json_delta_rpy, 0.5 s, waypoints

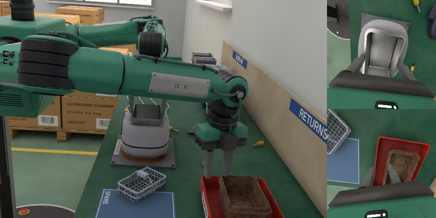R 664 -431 104, 0 2 -100, 94 33 1, 38. L 482 -131 144, -1 1 -100, 100 1 -1, 89. Base. Camera 514 -1155 504, 2 94 -33, 100 0 7

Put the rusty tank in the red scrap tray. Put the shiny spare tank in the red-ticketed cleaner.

{"right": {"position": {"x": -117.9, "y": 40.8, "z": -4.9}, "rotation": {"roll": -0.1, "pitch": 0.4, "yaw": 14.8}}, "left": {"position": {"x": -0.4, "y": -0.2, "z": -13.1}, "rotation": {"roll": 0.0, "pitch": -0.1, "yaw": 0.1}, "grip": 0.67}, "base": {"forward": -0.2, "left": -0.1, "turn_left": 0.0}}
